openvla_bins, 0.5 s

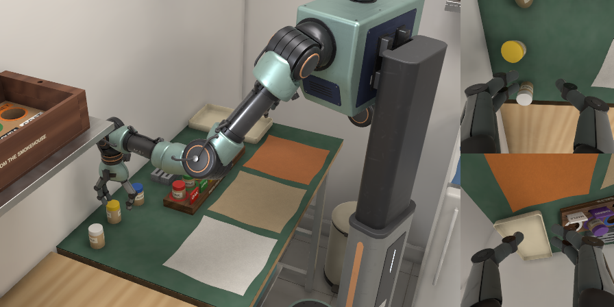R 141 -161 2006, -28 69 67, -60 42 -68, 44, tips 0 -31 146, 12 30 146, -12 30 147. L -329 142 1606, -1 84 54, 91 24 -35, 59, tips 0 39 145, 12 -37 146, -12 -37 147. Base. Camera 1106, 2 -84 -54

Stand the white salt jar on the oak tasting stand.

128 128 128 128 128 128 89 128 128 128 128 128 128 128 128 128 89 156 99 128 128 128 120 128 128 128 128 128 128 128 128 128 128 128 128
